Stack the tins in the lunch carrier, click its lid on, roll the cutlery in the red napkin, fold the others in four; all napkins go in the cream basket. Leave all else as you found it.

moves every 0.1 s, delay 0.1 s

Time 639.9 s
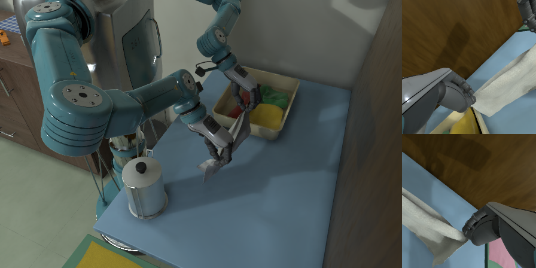C544 R507654386500600501583501444000t514548620i521554624m504554624e450580341 L531654439510599494411512545000t517455621i521441625m504442624e521603525

R484503507501503503500i499484493 L483503506501499501500
R487503506501502503500 L486503505
R490504504 L490503504501500501500
R493504503501501502500t503516492i495488495m501493497 L493504503501500501500
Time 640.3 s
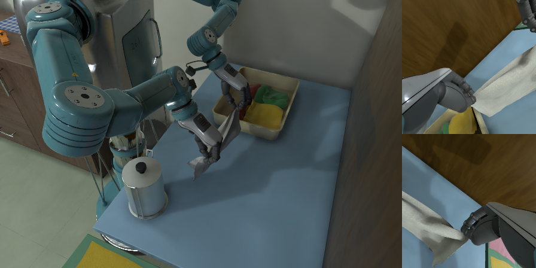C544 R500655389495600503581505441000t515550620i525548623m504554624e450581341 L523655442509599496411510544000t517455621i521441625m504442624e520605525

R494505503i495491496 L494505502501500502500
R494505502501500501500 L494505502
R494505502i497487494m500492496 L494505502
R496505502501500501500m500491496 L495506502501500501500
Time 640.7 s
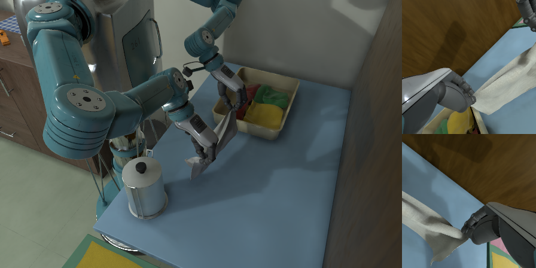C544 R498657390494600504580507441000t515552619i523550624m504555625e450582341 L521657443508600496411508544000t517455621i521441625m504442624e520606525

R497506502 L497506502
R500508500t504514493 L500507500501500501500
R502509499 L503509499
R505510498 L505510498500500502500
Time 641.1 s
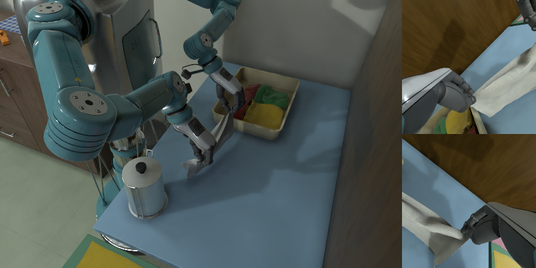C544 R497660391493600505580508441000t514552620i523548623m503554625e450584342 L520660443506600498411507544000t517455621i521441625m504442624e519608525

R507510497t504515493 L507511497
R507511496 L508511497501500501500
R508511496 L508511496501500501500
R509512496500499500500t504515492m502490495e505501503 L509511496e500499497
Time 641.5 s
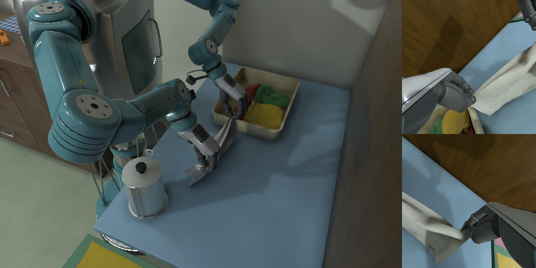C544 R500665389493600505580508441000t514552620i523548623m503555625e451586342 L523665442504600499411504544000t517455621i521441625m504442624e518609525

R510512496500498500500i496488494 L510512496500500501500
R511512495500498499500 L511512495500500501500
R511513495500498499500 L511513495501500501500
R511513495500498499500i495492496 L511513494501500501500
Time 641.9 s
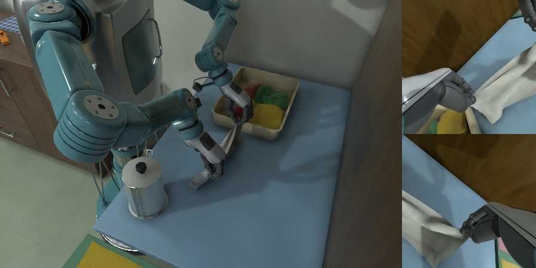C544 R505671387493600504582508443000t516553620i525545622m505555625e453587344 L528671440502600499410502544000t517455621i521441625m504442624e518610523

R511512495499498499500 L512513495500500501500
R511512495499498499500 L512513495500500501500
R512513495500497499500i495491495 L512512495
R512513495500497499500 L511512494
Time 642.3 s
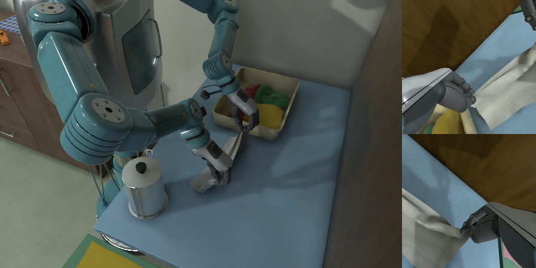C544 R509675385494600503584507445000t515553620i524546623m505555625e454589345 L532676438501600500410501544000t517455621i521441625m504442624e517612521

R511513495499498499500i496489494 L512512495500500500500
R511512495499498498500 L512513495
R512512495499497498500e506505505 L512513495
R512512495499497497500i496493496e506504505 L512512494
